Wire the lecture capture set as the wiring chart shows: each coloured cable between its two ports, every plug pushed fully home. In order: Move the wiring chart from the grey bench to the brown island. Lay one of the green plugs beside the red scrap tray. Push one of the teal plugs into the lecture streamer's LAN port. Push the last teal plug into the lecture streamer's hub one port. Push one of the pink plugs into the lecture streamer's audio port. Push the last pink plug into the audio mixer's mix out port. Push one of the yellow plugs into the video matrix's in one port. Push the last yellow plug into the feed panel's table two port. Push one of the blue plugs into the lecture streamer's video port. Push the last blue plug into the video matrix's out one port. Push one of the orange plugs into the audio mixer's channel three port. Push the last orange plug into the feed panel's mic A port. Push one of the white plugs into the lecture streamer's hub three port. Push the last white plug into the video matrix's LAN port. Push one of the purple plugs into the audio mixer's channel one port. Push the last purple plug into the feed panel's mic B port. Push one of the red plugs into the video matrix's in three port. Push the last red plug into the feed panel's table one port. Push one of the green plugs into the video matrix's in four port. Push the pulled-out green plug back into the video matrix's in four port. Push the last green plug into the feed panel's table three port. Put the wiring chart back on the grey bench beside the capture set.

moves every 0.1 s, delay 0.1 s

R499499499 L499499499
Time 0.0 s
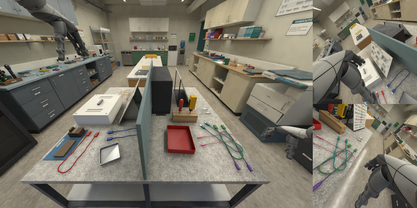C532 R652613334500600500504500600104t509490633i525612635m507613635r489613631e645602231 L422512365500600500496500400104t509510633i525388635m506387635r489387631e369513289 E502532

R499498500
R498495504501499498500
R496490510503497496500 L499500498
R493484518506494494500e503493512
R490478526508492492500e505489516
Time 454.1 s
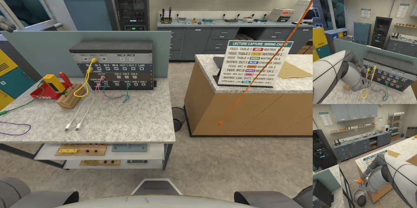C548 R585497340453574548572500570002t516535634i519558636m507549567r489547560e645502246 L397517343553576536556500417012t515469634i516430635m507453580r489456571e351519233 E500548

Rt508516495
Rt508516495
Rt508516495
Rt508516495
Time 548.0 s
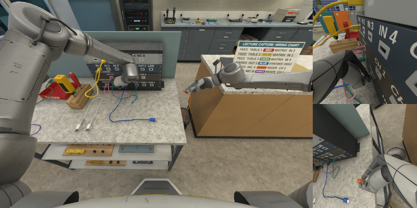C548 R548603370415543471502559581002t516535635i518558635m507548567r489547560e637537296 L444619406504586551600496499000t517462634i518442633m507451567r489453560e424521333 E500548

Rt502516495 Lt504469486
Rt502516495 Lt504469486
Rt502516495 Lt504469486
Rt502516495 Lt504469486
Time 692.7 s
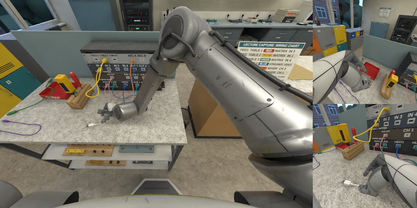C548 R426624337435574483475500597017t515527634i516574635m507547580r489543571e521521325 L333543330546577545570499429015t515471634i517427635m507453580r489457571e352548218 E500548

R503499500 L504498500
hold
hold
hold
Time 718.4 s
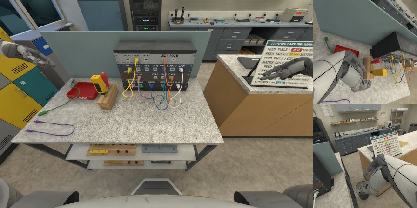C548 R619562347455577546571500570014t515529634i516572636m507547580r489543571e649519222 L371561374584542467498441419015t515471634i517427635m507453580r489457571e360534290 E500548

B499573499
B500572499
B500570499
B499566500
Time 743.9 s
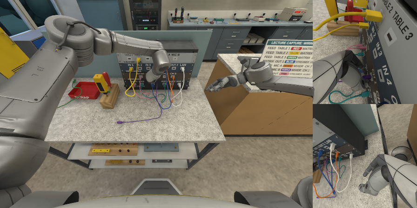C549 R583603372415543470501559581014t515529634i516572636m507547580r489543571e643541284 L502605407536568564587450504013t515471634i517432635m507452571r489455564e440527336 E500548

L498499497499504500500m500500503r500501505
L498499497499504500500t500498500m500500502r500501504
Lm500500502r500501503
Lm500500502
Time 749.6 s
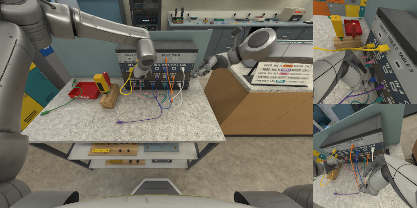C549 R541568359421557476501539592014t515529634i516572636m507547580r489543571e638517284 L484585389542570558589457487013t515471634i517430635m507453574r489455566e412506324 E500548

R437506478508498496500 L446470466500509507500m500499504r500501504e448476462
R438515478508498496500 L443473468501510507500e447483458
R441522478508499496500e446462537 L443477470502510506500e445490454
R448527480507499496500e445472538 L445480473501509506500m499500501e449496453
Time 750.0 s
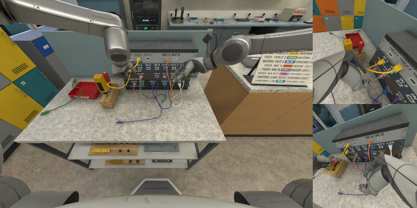C549 R518571352425563480500530595014t515529634i516572636m507547580r489543571e627507294 L465575378543573554590465476012t515469634i517430635m507453579r489457571e395499311 E500548

R453531482507499496500e452495540 L446482475501508506500e452501452
R455536484508500496500 L445483476502508506500m500500501e452507446
R455540486509500496500 L442484476503509506500e451513438
R455543486509501496500 L439485476503509506500e453520432
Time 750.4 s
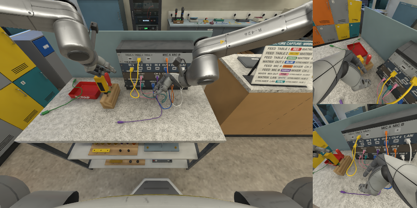C549 R496587344429569486499518598014t515529634i516572636m507547580r489543571e604509316 L439567366544575550589474462012t515469634i517430635m507453580r489457571e369500283 E500548

R456546486509501496500 L437485476503509506500e459525429
R459548487509501497500 L437486476503509505500
R464547489508501497500 L438487476503510505500
R471543491507501497500 L438487477504510506500
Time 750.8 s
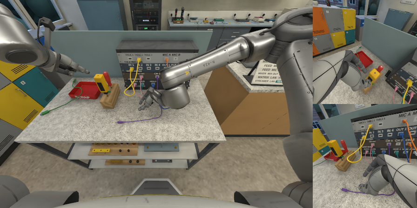C548 R478606339433574494499507600014t515529634i516572636m507547580r489543571e584529331 L413561357545576548584482449012t515469634i517430635m507453580r489457571e354513252 E500548

R478536494506501498500e463538512 L438487478504510506500
R484528496 L438488478504509505500
R488522498502501499500 L438488478504509505500e499532449
R494512499 L440489479505509505500e502528458
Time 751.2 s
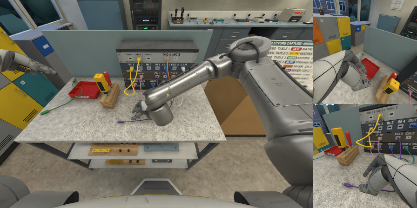C548 R469619338435576499499501600014t515529634i516572636m507547580r489543571e573541335 L386556349545577545577491437012t515469634i517430635m507453580r489457571e351527227 E500548

L444490481505509504500e504522468
R501500499500501500500 L452492483503506503500e503519478
L461493486502504502500e502514488
L477495492
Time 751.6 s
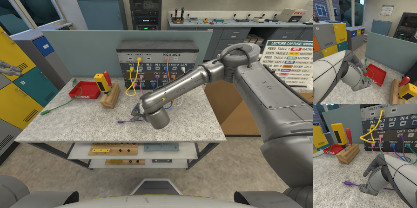C548 R467622338436577500500500600014t515529634i516572636m507547580r489543571e572543336 L364553342546577545570498429012t515469634i517430635m507453580r489457571e352536216 E500548

L491498496
hold
hold
hold
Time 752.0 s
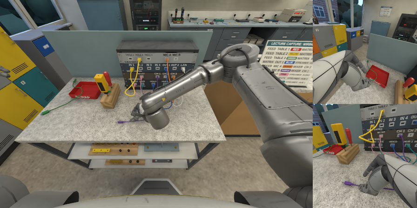C548 R468622338436577500500500600014t515529634i516572636m507547580r489543571e572543336 L360552340547576544570499428012t515469634i517430635m507453580r489457571e352537215 E500548

R501499499
R502500499 L502499499
R503500500 L503499499
L503499499
hold
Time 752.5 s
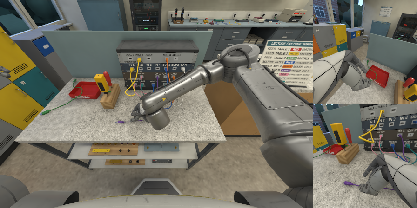C548 R468623338436577500500500600014t515529634i516572636m507547580r489543571e572543336 L360552340547576544570499428012t515469634i517430635m507453580r489457571e352537215 E500548

hold
R488502499500499500500
R476505498500498500500
R469508498500498500500
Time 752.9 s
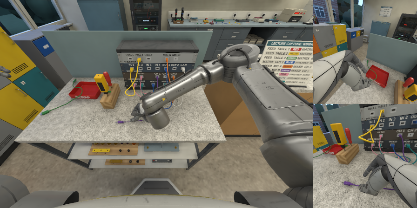C548 R464623338436577499499500600014t515529634i516572636m507547580r489543571e567545336 L360552340547577544570499428012t515469634i517430635m507453580r489457571e352537215 E500548

R471509499500498500500
R476511499
R482512499500499500500
R488513498
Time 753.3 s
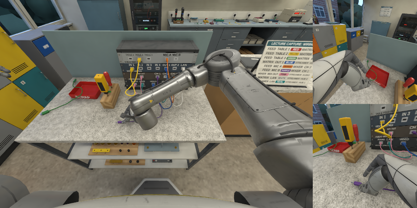C548 R453628338436577497496501600014t515529634i516572636m507547580r489543571e558550336 L360553340547576544570499428012t515469634i517430635m507453580r489457571e352537215 E500548

R492512498
R496511499
R498509499
R500505499
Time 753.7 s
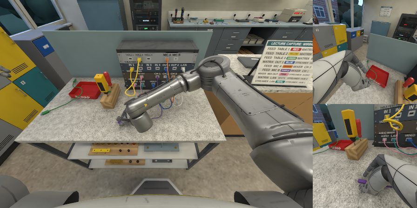C548 R450633338436577497496501600014t515529634i516572636m507547580r489543571e555554336 L360552340547577544570499428012t515469634i517430635m507453580r489457571e352537215 E500548

Rt500501500i500498500
R501503500501500500500t500504500i500494500
hold
Ri500494500
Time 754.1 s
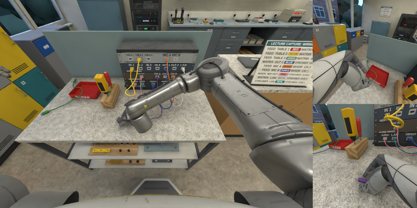C548 R449634338436577497496501600012t515530634i516570636m507547580r489543571e555554336 L360552341547576545570499428012t515469634i517430635m507453580r489457571e352537216 E500548

Rt501504500i501494500
Rt501504500i501494500
Rt501505500i501494500
Rt501506500i501494500
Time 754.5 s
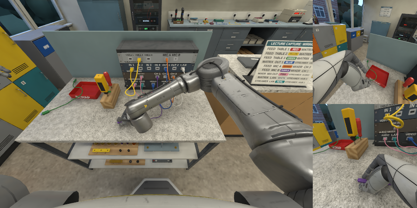C548 R449633338436577496495501600007t515531634i517563636m507547580r489543571e555554337 L360552341547576545570499428012t515469634i517430635m507453580r489457571e352537216 E500548

Rt501507500i500494500
R500503501t501508499
Rt501507498i501495498
Rt502513496i502490496m500500498r500500498
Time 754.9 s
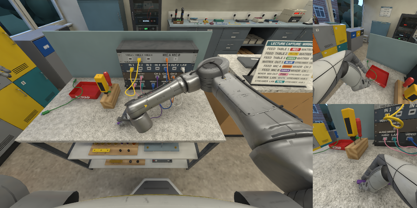C548 R449633338436577496495501600004t515532636i518557636m507547580r489543571e555554337 L360552341547576545570499428012t515469634i517430635m507453580r489457571e352537216 E500548

Rt502520494i503485494m500500496r500500497
Rt503523493i503485494r500500497
Rt503523493i502487494m500500497r500500497
Rt503523493m500500497r500500497
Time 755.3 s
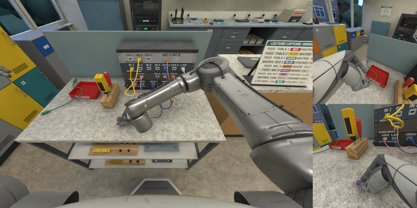C548 R449633338436577496495501600003t515531635i520553635m507547577r489543568e555554336 L360552341547576544570499428012t515469634i517430635m507453580r489457571e352537216 E500548

Rt503522493i499486493m500500497r500500497
hold
Rt503521494m500500497r500501497
hold
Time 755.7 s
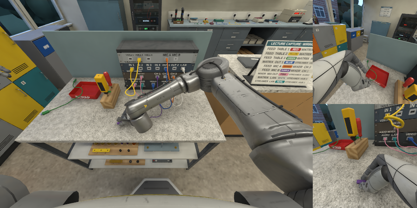C548 R449633338436577496495501600002t516533634i520556635m507547573r489544564e555554336 L360552341547576545570499428012t515469634i517430635m507453580r489457571e352537216 E500548

Rt503521494m500500497r500501497
Rt503520494m500500497r500501498
hold
Rm500501498r500501499
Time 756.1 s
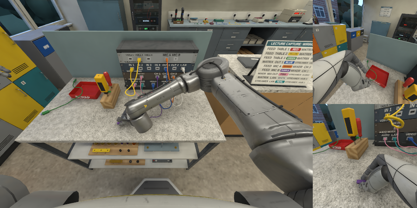C548 R449633338436577496495501600002t516534635i520556635m507548568r489545561e555554336 L360552341547576545570499428012t515469634i517430635m507453580r489457571e352537216 E500548

hold
R502501500t504524492i502480492r500501499
R506489493501502500500t505534486i504471485r500501500e498492500
R512474486501506500500t506534486i505469484
R519457479501513500500t505534486i506467483
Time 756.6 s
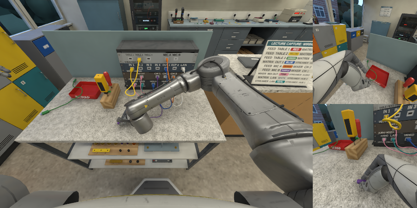C549 R452629335436577499499500600001t516535634i518557636m507548568r489546561e556551336 L360553341547577544570499428012t515469634i517430635m507453580r489457571e352536215 E500548

R526448476500519499500t505533486
R532443478500522499500t506534485i507467482r500500499
R535443483500524498500t505533485e491466498
R539443487500525498500t505533485e491459496
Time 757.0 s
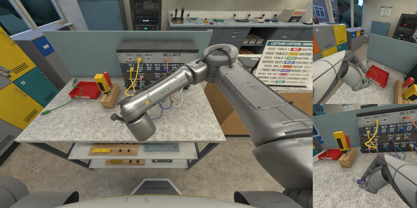C548 R464607328439577518529500596001t516536634i518557636m507548568r489547560e555540336 L360552341547576544570499428012t515469634i517430635m507453580r489457571e352537215 E500548

R541445490500524498500t505533486i507467483e489439490
R543446493500524499500t505533486e491420482
R545447497500525498500t505533486e497410473
R547449502499525498500t505533486i507466482e509417467
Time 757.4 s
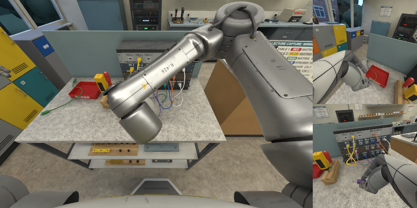C548 R479588325448578535555501583001t516536634i518557636m507548568r489547560e552519332 L360553341547576544570499428012t515469634i517430635m507453580r489457571e352537215 E500548

R548450508499525498500t505533486e522427464 L503497499
R550453514499525499500t505533486e533447469 L512490505500501500500
R551458519499525499500t505533486e539460472 L524484512499503498500
R552466527499525499500t505533486e539472476 L538488521497509492500
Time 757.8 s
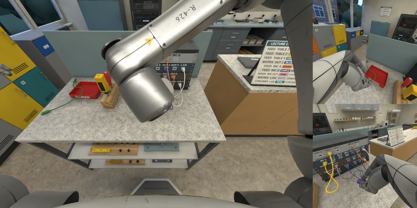C548 R500568330463579549581500559001t516536634i518557636m507548568r489546560e561490320 L363550342548576544569499428012t515469634i517430635m507453580r489457571e352536217 E500548

R551475535499525499500t505533486e537486483 L546499528494516486500
R547486544499525499500t505533486e530500494 L550508532492520484500
R542496551498525499500t505533486e516500496 L551512532490520483500
R536502557499525499500t505533486e503504503 L552513532489519484500
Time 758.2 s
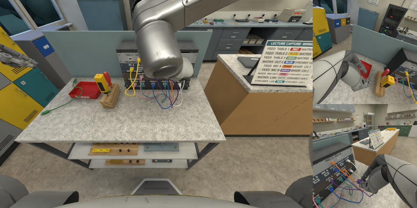C548 R522560349485581557597501524001t516536634i518557636m507548568r489546560e578483311 L386551354572567519545476414012t515469634i517430635m507453580r489457571e350524237 E500548

R529504559500523499500t505533486e496512511 L552515531488519485500e509470564
R522508562500517499500t505533486 L553516532487518486500
R517512564501509500500t505533486 L554519532485517487500
R512515561501503500500t505533486 L550515529486515489500e518498570
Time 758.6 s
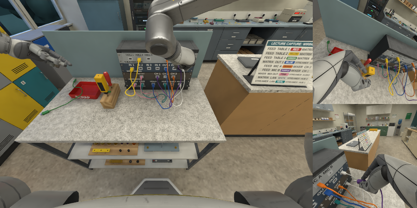C548 R531563371500582558600500500001t516536634i518557636m507548568r489546560e578488315 L405556364583554490518455412012t515469634i517430635m507453580r489457571e354516256 E500548

R508516554t504533486 L544513524488513492500
R504513543t504533486 L536510517493508495500
R502509533t504533486 L528507512497504498500
R501505524t504533486 L517503506499501499500
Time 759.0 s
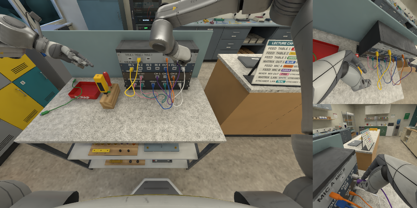C549 R534570394501582558600500499001t516536634i518557636m507548568r489546560e574498322 L423562373584543468499441419012t515469634i517430635m507453580r489457571e362516282 E500548

R501503518t504533486
R501501510t504533486
Rt504530488i506469484
Rt502522493i504477490m500501499
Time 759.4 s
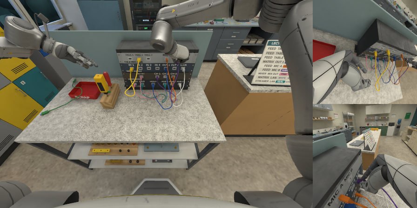C549 R534571399501581558600500499001t516536634i518557636m507548568r489546560e572501324 L425562374585542468499441419012t515469634i517430635m507453580r489457571e362516284 E500548

Rt502516495i503483493
R501499499t502516495
R501500501501503500500t502517495
R501501502501505500500t502517495m500500501
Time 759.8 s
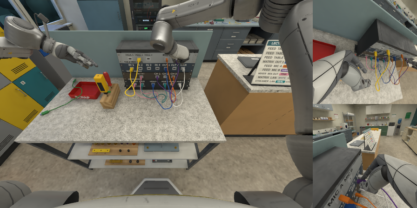C549 R534571400501581559600500499002t516535634i518557636m507549567r489546560e572501324 L425562374585542468499441419012t515469634i517430635m507453580r489457571e362516284 E500548

R501501503500507500500
R501501504500507500500
R501500504501506500500t502517495
R501500503501504500500t502519494i503481492
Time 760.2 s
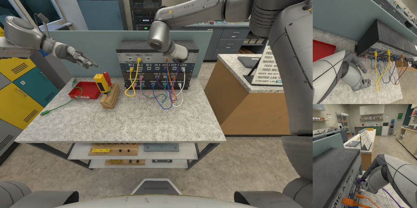C549 R534572402507581559599500488002t516535635i518557636m507549568r489546560e568503326 L425562374585542468499441419012t515469634i517430635m507453580r489457571e362516284 E500548

R502499504t502517495i503483493
R502499505t502517495
Rt502518494i499481492
Rt503522493i502478491
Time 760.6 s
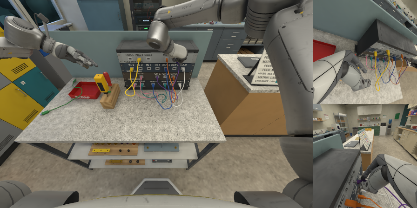C548 R534572403508581559599500487002t516535635i519557636m507549568r489546560e567504327 L425562374585542468499441419012t515469634i517430635m507453580r489457571e362516284 E500548

Rt503525491i504475489
Rt504528489i506472486
Rt504531488i506469484
Rt504534486i506466482
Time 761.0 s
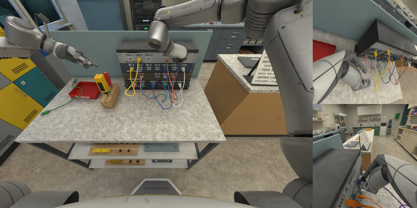C548 R534572404508581559599500487002t516535634i518557636m507549568r489546560e567504327 L425562374585542468499441419012t515469634i517430635m507453580r489457571e363516284 E500548

Rt505534486i507467482
R501500498t505534485
R502499496t505534486
R503499496t505534486
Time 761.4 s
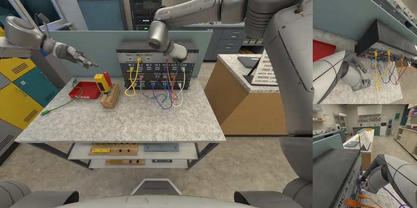C549 R534572403508580559599500487001t516535634i518557636m507549568r489546560e567504326 L425562374585542468499441419012t515469634i517430635m507453580r489457571e363516284 E500548

R503498497t503527490i505474487
R503498501t502519494i503482493m500500499
R502498504t502517495i503484494
Rt502517495i502483493
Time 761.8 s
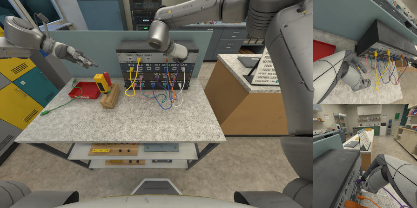C548 R535571403508580559599500487002t516536634i519558636m507549567r489546560e567504326 L425562374585542468499441419012t515469634i517430635m507453580r489457571e362516284 E500548

R501501503t502519494i502478491m500499500
Rt503523492i504475489
Rt503526490i505473487
R502500502t504530488i506468484
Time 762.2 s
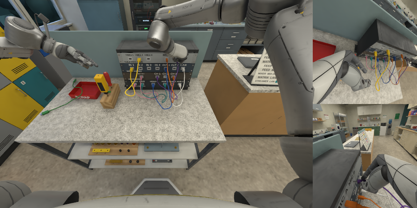C548 R535571404508581559599500487001t516535634i518557636m507548567r489546560e567504327 L425562374585542468499441419012t515469634i517430635m507453580r489457571e363516285 E500548

R501500499t504533486i506466481
R501499496t504533486
R501498496t504533486
R500497497t504531488i506470485
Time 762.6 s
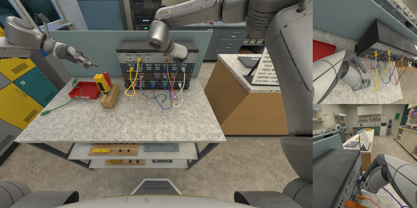C549 R535571403508580559599500487001t516535635i518556636m507548567r489546560e567504326 L425562374585542468499441419012t515469634i517430635m507453580r489457571e363516284 E500548

R500497500t503523492i504478490m500501500
R501498503t502517495i503484494
R501499503t502517495
Rt502517495i502483493
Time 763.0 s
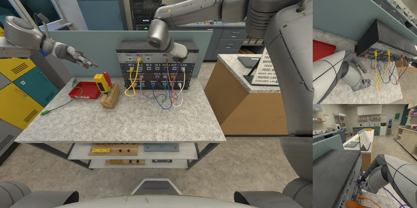C549 R535571404508580559599500487002t516535635i521557636m507549567r489546560e567504326 L425562374585542468499441419012t515469634i517430635m507453580r489457571e362516284 E500548

R501500500t502518494i500480491
Rt503521493i502477490
Rt503519494i503481492
Rt503522493i501478490
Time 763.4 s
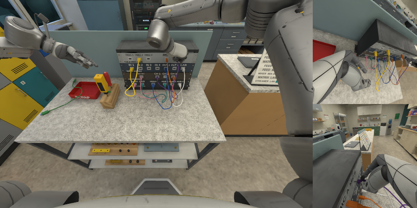C549 R535571404508580559599500487002t516535635i520557636m507549567r489546560e567504326 L425562374585542468499441419012t515469634i517430635m507453580r489457571e362516284 E500548

Rt503519494i502480492
Rt503521493i503479491
Rt503524491i504476489
Rt504528490i505473487
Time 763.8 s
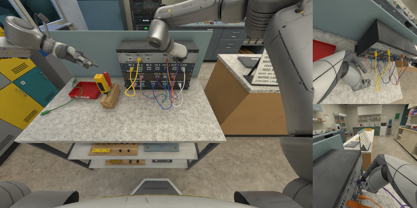C549 R535571404508580559599500487002t516535635i518557636m507549567r489546560e567504326 L425562374585542468499441419012t515469634i517430635m507453580r489457571e363516284 E500548

Rt503524492i504477490
R501501501t503519494i503482492
R500502503t503522493i503479491
R500502505t504525491i505475489
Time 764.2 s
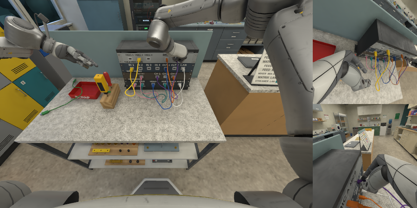C549 R535571404508580559599500487002t516535635i518557636m507549567r489546560e567504326 L425562374585542468499441419012t515469634i517430635m507453580r489457571e362516284 E500548

R501502506t504528489i506472487
R501501505t504531487i506469484
R501499506t505534486i507466482
R501501507t504533486
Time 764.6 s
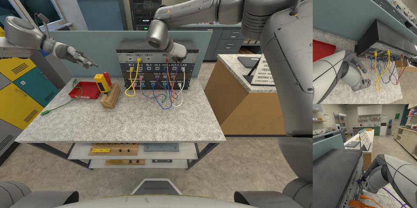C548 R534571406508581559599500487001t516535634i518557636m507549567r489546560e566505327 L425562374585542468499441419012t515469634i517430635m507453580r489457571e363516284 E500548

R502503507t504533486
R502504508t504533486
R503504508t504533486
R502501506t504533486
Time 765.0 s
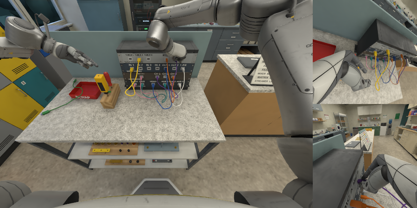C548 R534572408508581559599500487001t516535635i518557636m507549567r489546560e565506328 L425562375585542468499441419012t515469634i517430635m507453580r489457571e363516285 E500548

R501498504t504534485i507467482
R502500504t504534485
R503501504t504533485
R502501504t504533486
Rt504533485
R502500504t504533486
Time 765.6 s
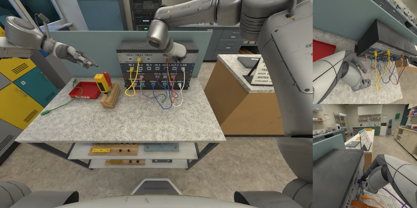C548 R534572408508581559599499487001t516536634i518557636m507549567r489546560e565506328 L425562375585542468499441419012t515469634i517430635m507453580r489457571e363516285 E500548

Rt504533486
Rt504533486
Rt504533486
Rt503524491i505476489 L500496499
R501500502t500507498i501493497 L497480495502499501500
R501499500t500499500i500501500 L491463489506496503500
L482450479513490508500e487485453
